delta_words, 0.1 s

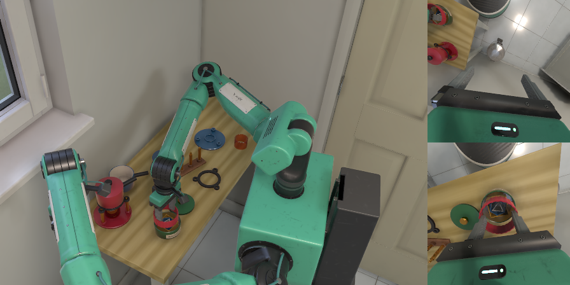R -105 1309 1091, -1 100 0, -57 0 -82, 58. L -303 992 778, 0 100 0, -26 0 -97, 110. Base. Camera 2193, 3 67 74, 100 -4 0

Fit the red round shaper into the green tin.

R right 2 down 3 near 1 open 2 L right 0 B500500500
